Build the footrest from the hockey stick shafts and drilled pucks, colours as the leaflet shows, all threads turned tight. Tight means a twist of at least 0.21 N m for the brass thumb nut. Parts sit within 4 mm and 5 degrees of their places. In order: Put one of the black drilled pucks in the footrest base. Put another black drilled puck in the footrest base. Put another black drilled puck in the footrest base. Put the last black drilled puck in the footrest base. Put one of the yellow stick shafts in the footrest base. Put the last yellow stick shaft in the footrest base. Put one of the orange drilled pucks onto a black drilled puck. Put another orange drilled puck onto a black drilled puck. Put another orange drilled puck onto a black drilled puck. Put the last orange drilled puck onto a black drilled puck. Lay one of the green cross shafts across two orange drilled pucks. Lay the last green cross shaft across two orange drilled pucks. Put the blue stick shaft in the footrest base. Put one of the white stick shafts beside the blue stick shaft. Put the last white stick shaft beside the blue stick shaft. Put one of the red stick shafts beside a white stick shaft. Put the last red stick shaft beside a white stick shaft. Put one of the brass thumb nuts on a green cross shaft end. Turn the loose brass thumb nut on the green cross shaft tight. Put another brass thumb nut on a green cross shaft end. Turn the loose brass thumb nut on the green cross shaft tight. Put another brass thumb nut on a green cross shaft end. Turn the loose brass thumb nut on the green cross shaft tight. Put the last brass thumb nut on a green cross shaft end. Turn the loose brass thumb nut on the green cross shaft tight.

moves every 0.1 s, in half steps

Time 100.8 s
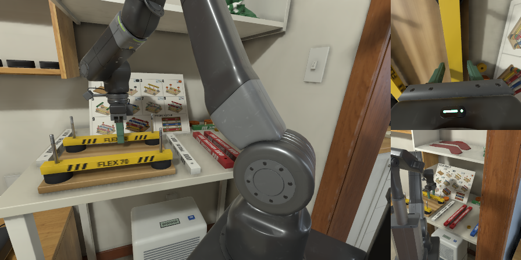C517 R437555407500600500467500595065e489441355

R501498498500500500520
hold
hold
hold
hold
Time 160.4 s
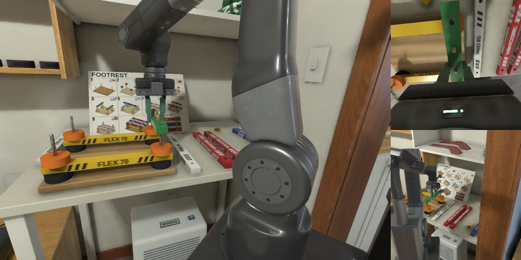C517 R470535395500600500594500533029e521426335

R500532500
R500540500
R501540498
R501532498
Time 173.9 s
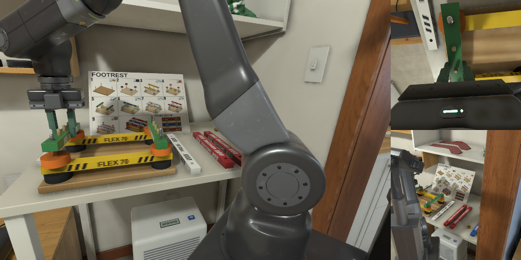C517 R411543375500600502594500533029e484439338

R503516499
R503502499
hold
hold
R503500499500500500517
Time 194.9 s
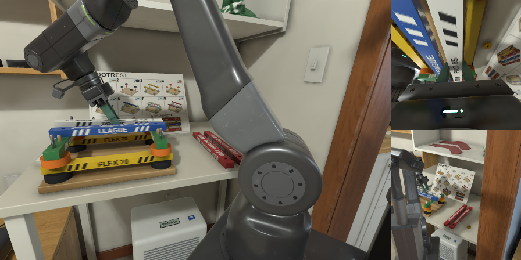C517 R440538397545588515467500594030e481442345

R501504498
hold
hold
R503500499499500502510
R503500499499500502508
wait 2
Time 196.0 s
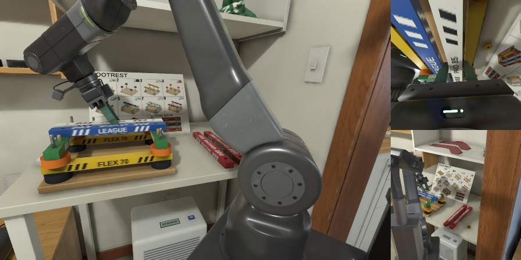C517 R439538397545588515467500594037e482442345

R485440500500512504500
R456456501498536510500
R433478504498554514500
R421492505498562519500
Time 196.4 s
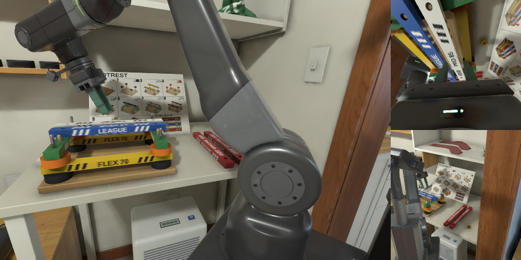C517 R431528397541591504490500600037e480443347

R418494503500564520500
R417494505504564521500
R414498506506566520500
R416504507509566519500
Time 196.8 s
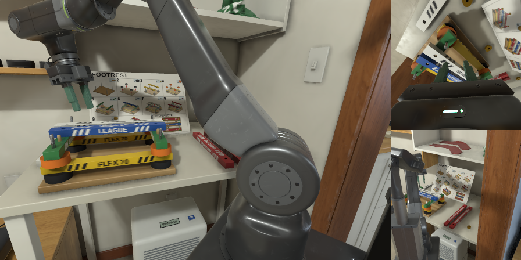C517 R412527398525596490539500592037e472451353

R419516511512566518500
R421526511514566519500
R424534510514564517500
R427536512516564513500
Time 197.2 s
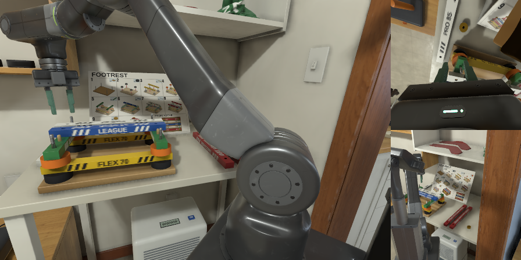C517 R394533400507599491578500562037e465457355

R436534511517556512500
R453526508514542508500
R473514506509526504500
R490506502504512502500
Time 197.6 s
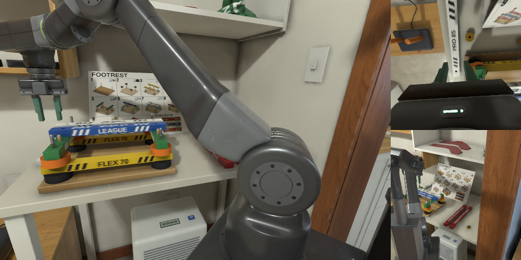C517 R383539402501600499594500533037e460462354

R498500499
hold
hold
R502526501502500501509
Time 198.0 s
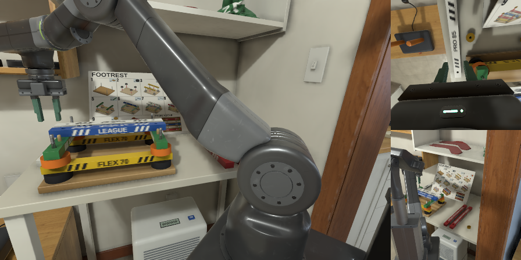C517 R382539402500600500595500532037e460463354

R502554501
R502572501500502500500
R502578501
R503574499
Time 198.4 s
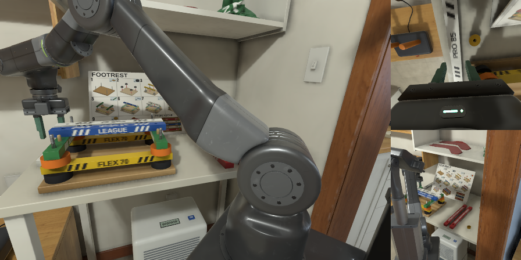C517 R382556403500600500595500531046e457466355

R503564499
R503544499
R503528499
R503512499
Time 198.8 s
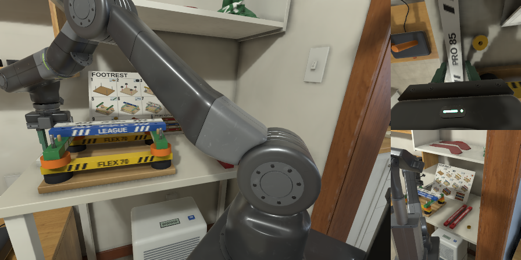C517 R382565402500600500595500531046e454470356

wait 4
R502498501500500500460
R502498501500500500460
R503498499500500500460
hold
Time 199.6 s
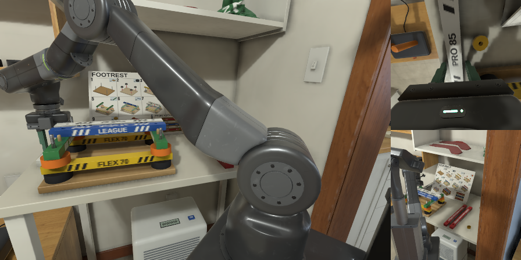C517 R382565402500600500595500531045e454470356

hold
R500498500500500500490
R500488500500500500490
R502470501499500502490
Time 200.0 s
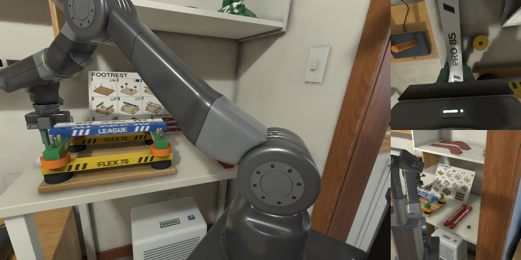C517 R382564402501600500595499531029e454470356

R506444496499498502500
R510416487500494500500
R511400479500490500500
R514394478500488500500
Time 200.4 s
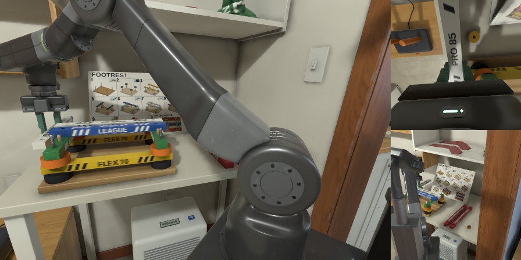C517 R383548400500600500594500535029e459462353

R521402472500484500500
R528412460500478500500
R542434444501466498500
R557464429501454498500
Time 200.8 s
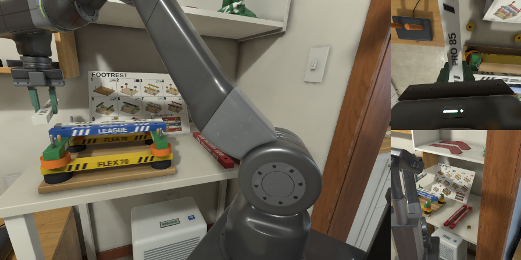C517 R389530391500600500586500551029e469451347

R571488426500448500500
R580496430500444500500
R588498442500440500500
R592498453500438500500
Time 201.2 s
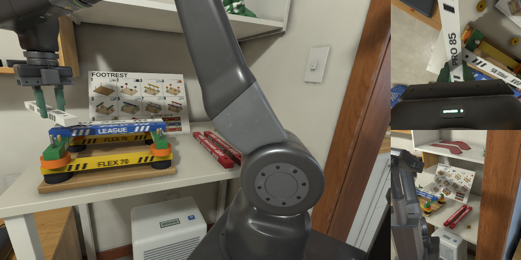C517 R406528376500600500556500583029e485438338

R599498467498438499500
R604498477499438497500
R606498492501440498500
R607498505500444500500
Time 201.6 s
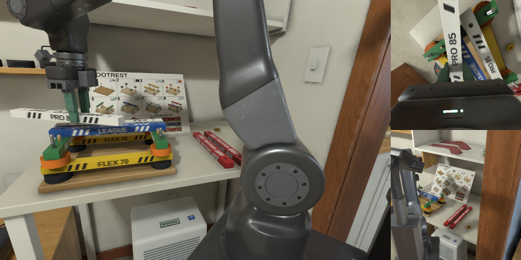C517 R429528371500600500512500599029e503430333

R605502515500446500500
R600510522500448500500
R584514523501458498500
R558516521501472498500
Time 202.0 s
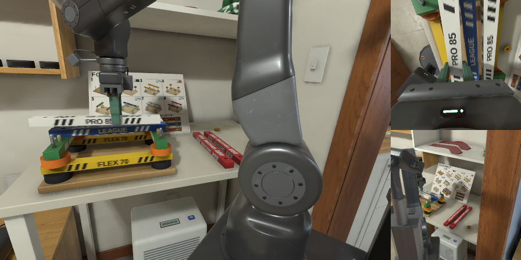C517 R450531376500600500474500597029e517426331

R534514513500484500500
R513508506500494500500
hold
hold
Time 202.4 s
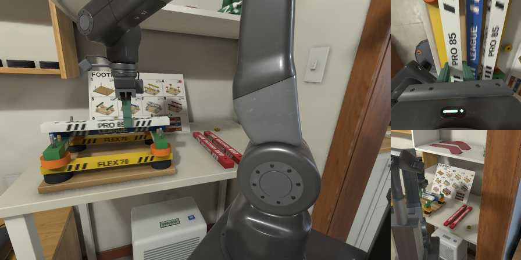C517 R454533378500600500467500595029e518426332

hold
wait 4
R500504500
R500508500
R501512498
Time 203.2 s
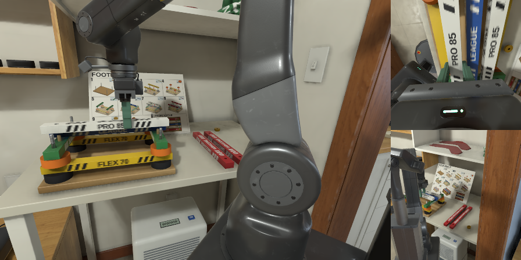C517 R454534378500600500468500595029e518426332

R501514498
R501526498
R503534499
R502522501
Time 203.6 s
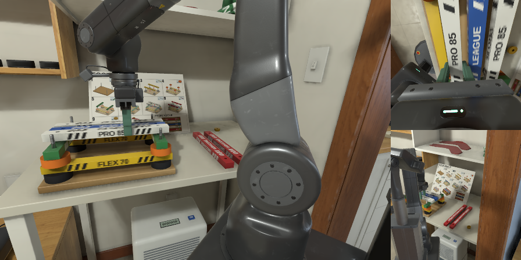C517 R454539378500600500468500595029e515427333

R500506500
hold
hold
R500498500
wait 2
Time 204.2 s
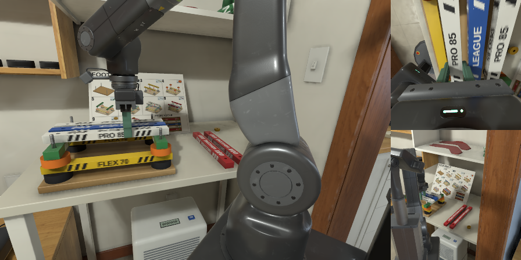C517 R454540378500600500468500595029e514427333

hold
R503500499500500500510
R503500499500500500508
hold
hold
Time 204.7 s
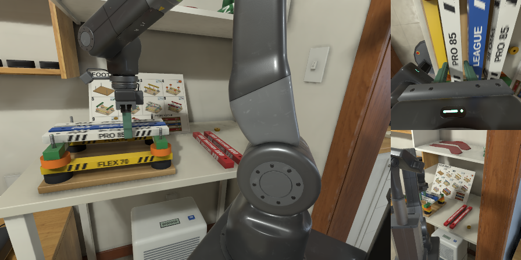C517 R454540378500600500468500595037e514427333

R500498500
R500478500
R502452501
R510434502499504502500
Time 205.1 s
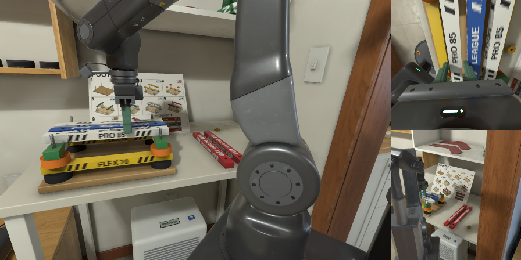C517 R454535378500600500468500595037e517427332

R520430509500512500500
R542456523500530500500
R571494537500550500500
R587514546500558500500
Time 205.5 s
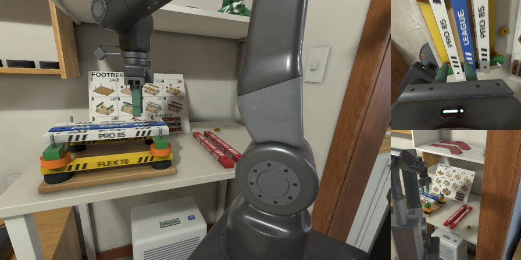C517 R463526383499600500490500599037e526425329

R589518547501560498500
R589518547501562498500
R589518547501562498500
R589518547501562498500
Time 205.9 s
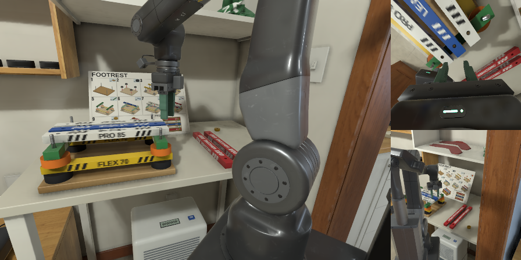C517 R482530394500600500535501594037e530425329

R589520547501562498500
R588522549500560500500
R589522547501560498500
R587522546501560498500
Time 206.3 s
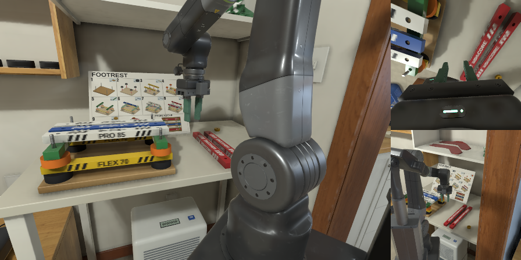C517 R502535405499600499574501568037e530425333

R585520546501560498500
R570516539501550498500
R550512526501534498500
R529508515503520499500
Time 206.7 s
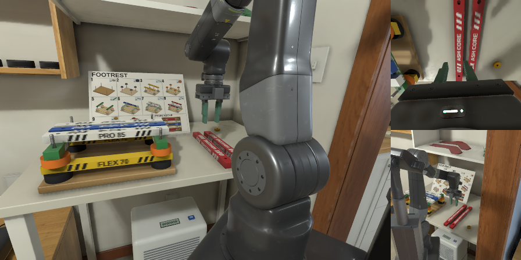C517 R517538413499600499593501537037e530426339

R512504507
R502500501501502498500
hold
hold
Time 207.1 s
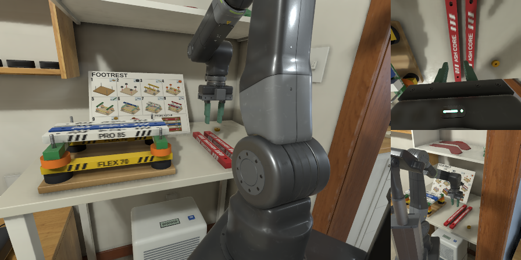C517 R518539414500600500594500533037e530426340

hold
hold
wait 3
R499526497500500500509
R499554497
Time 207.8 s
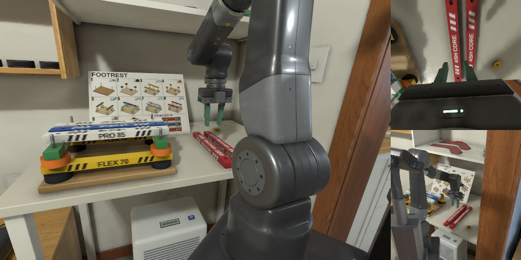C517 R518543414500600500594500533037e529426341

R500572500
R500580500
R501576498
R499564497
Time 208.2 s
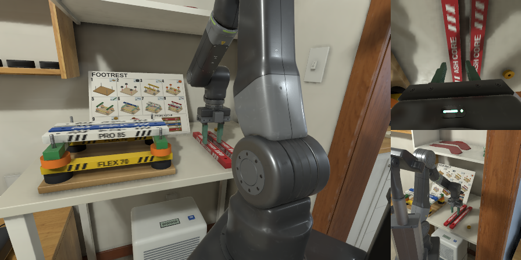C517 R518559414500600500594500533046e524429353

R499544497
R501528498
R501514498
hold
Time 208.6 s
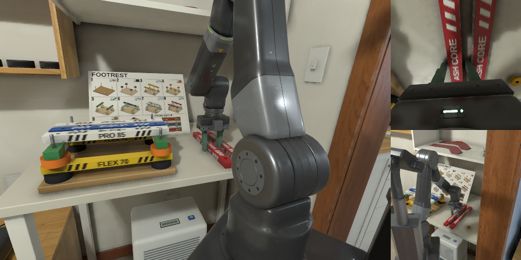C517 R518565414500600500594500533046e522432359

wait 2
R501498498500500500460
R501498498500500500460
R498498499500500500460
hold
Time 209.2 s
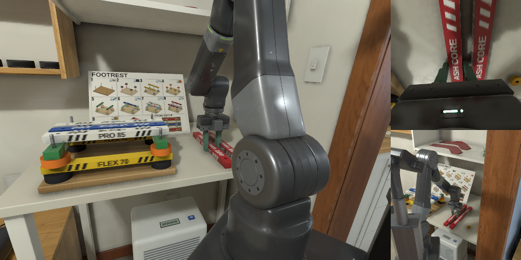C517 R518565414500600500594500533030e522432359

R501500498500500500464
R501500498
R499490497
R497470497
R485446489500488500500
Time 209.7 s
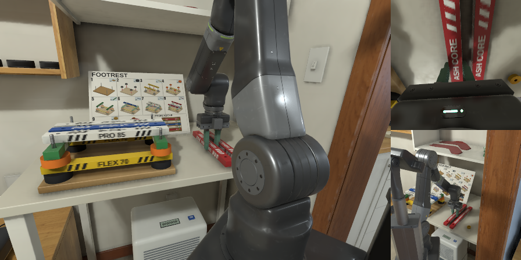C517 R518562414500600500594500533029e523431357

R465424474500470500500
R450412465500458500500
R444410463500456500500
R444412463500456500500
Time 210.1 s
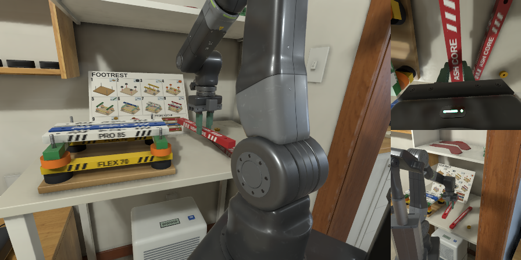C517 R508544407501600500582499558029e527426339

R444412463499454502500
R438422458499448502500
R428442451500440500500
R417464446500432500500
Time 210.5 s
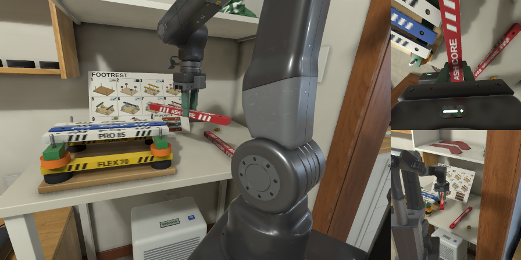C517 R494528398500600501553499585029e533425327

R410486441497428501500
R408502440497424501500
R406506441499422502500
R404506445499430502500
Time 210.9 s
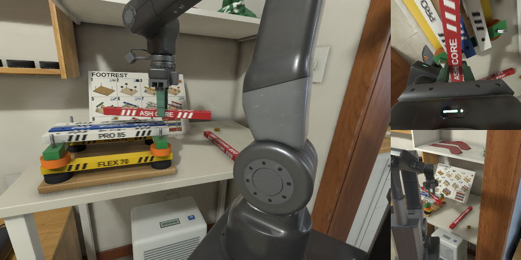C517 R475527385501600500498500600029e532425326

R402506451499440502500
R400506474499458502500
R399506506
R409506543499496502500
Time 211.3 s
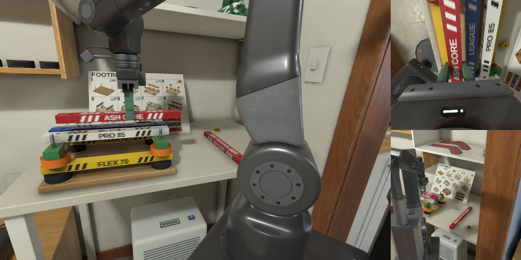C517 R453528379500600500468500595029e520426331

R429504574
R448502595500500500500
R460502602
R470502589
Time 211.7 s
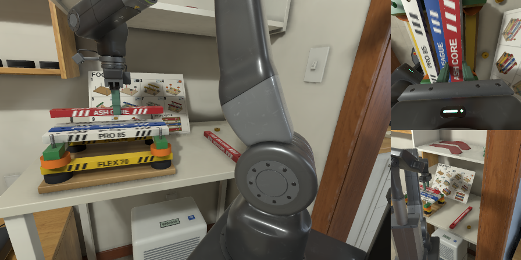C517 R440529398501600500467501594029e503431343

R480500566
R490498539
R498498514
R502498501
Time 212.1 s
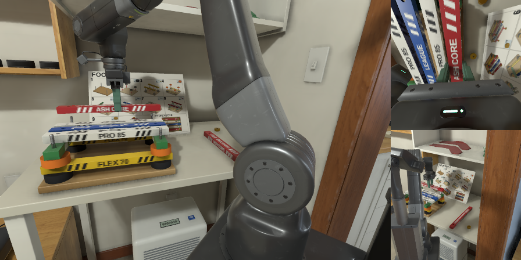C517 R436529408500600500467500594029e498434348

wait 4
R503498499
hold
hold
R503498499
hold
hold
R503502499
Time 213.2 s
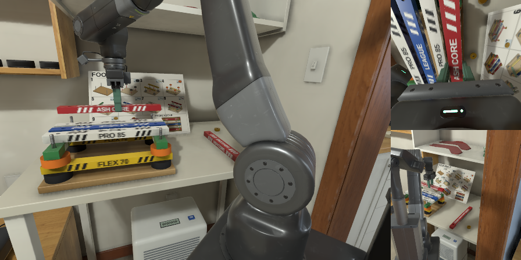C517 R437529408500600500467500594029e498434348

R503508499
R503512499
R501512498
R501516498
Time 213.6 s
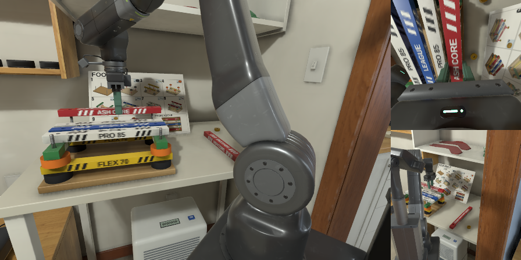C517 R437531408500600500467500594029e497435349

R501520498
R503512499
R503502499
hold
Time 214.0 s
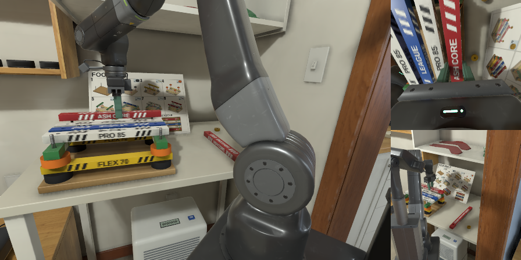C517 R437534408500600500467500594029e497435349

hold
R501514498
R501528498
R501528498
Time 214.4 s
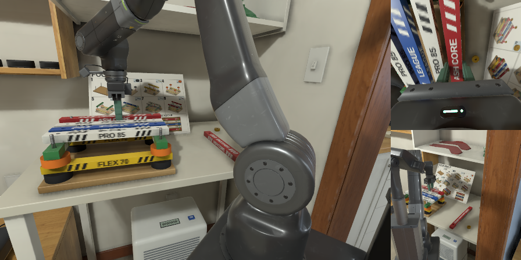C517 R437539408500600500467500594029e495436350

R503518499
hold
R503502499
hold
hold
R503498499
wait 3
R501500498500500500510
R501500498500500500508
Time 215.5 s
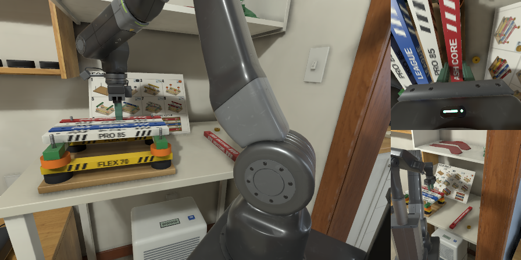C517 R437540408500600500467500594029e495436351

R501502498
hold
hold
hold
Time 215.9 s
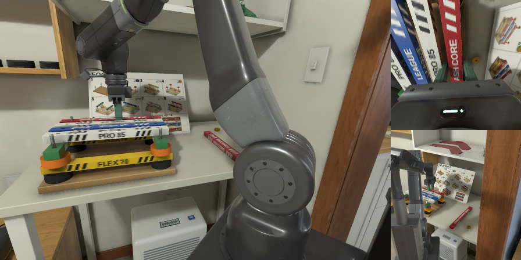C517 R437540408500600500467500594037e494437351

R503486499
R503458499
R515440500500506500500
R549450504500522500500
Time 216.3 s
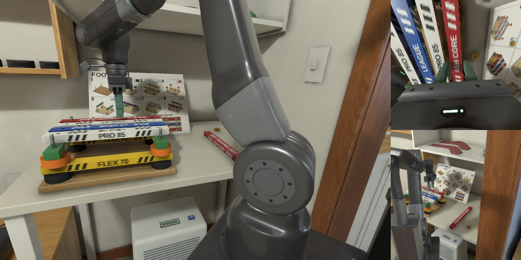C517 R439532408500600500471500596037e498435349

R577468508500536500500
R596482509500544500500
R603492510500548500500
R605498509500550500500
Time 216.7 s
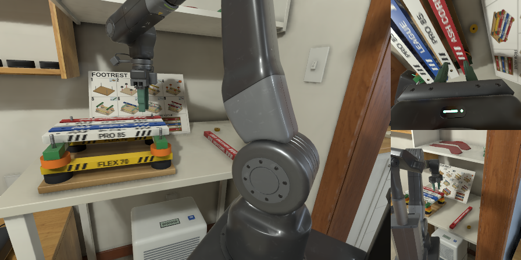C517 R460528410500600500505500600037e510430345

R605504509500550500500
R605510509500550500500
R603514510501550498500
R603514510501550498500
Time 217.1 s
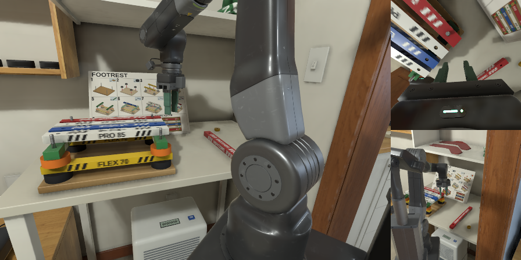C517 R483531413499600500542500591037e520427342

R603514508501548498500
R603516508501548498500
R603516510500550500500
R603516510500550500500
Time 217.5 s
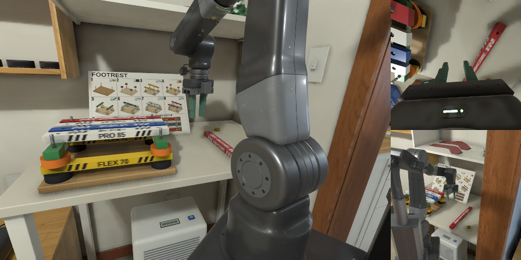C517 R506535415499600500573501568037e527426340

R603516510501548498500
R601514509501548498500
R590514509501544498500
R569510506499534497500
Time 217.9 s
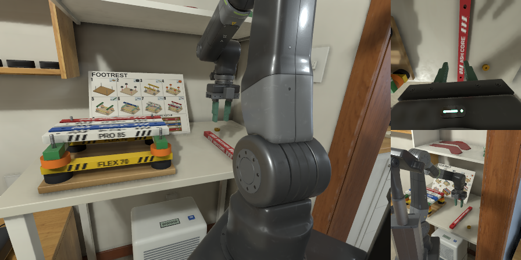C517 R527538418499600500592501539037e531426341

R544506504499520497500
R521502502501510498500
R506502501
hold
